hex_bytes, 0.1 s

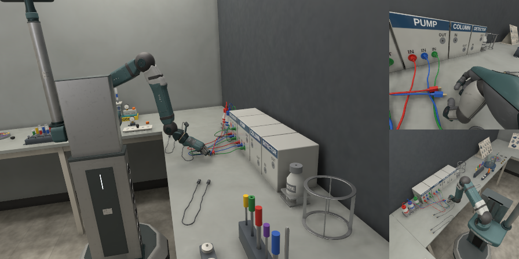R 12 566 1351, 42 82 38, 67 0 -74, 14, tips 17 27 107, 17 68 108, 6 43 74. Base. Camera 588, -2 30 95, 100 8 0

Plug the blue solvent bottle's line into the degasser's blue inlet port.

80B80481C8287957A9DB7800800800800800800800800800800800800
